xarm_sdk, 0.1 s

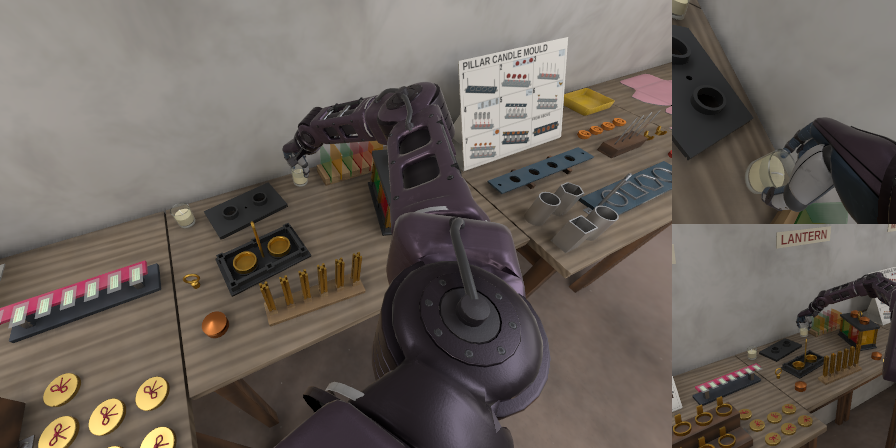R 536 -529 67, -2 -14 -99, 99 -17 0, 25, tips 12 12 104, 13 63 105, 5 37 55, -8 34 50, -17 33 45. Base. Head -56 50. Camera 96 -68 586, 36 -53 -77, -82 -57 0
arm.set_servo_cartesian([536.3, -529.3, 66.9, 179.9, 7.9, 80.5])
arm.set_gripper_position(268)
arm.move_thumb(12.2, 12.0, 104.3)
arm.move_index(13.4, 63.2, 105.0)
arm.move_middle(5.3, 36.9, 55.2)
arm.move_ring(-8.1, 33.8, 50.0)
arm.move_little(-17.5, 32.7, 45.2)
base.move(0.0, 0.0, 0.0)
head.move(-55.5, 49.8)

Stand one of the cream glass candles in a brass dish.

arm.set_servo_cartesian([510.5, -478.1, 86.3, 179.8, 7.8, 80.4])
arm.set_gripper_position(112)
arm.move_thumb(13.6, 30.7, 101.1)
arm.move_index(15.1, 45.4, 100.9)
arm.move_middle(5.3, 36.9, 53.6)
arm.move_ring(-8.2, 33.8, 48.5)
arm.move_little(-17.5, 33.7, 43.7)
base.move(0.0, 0.2, 0.0)
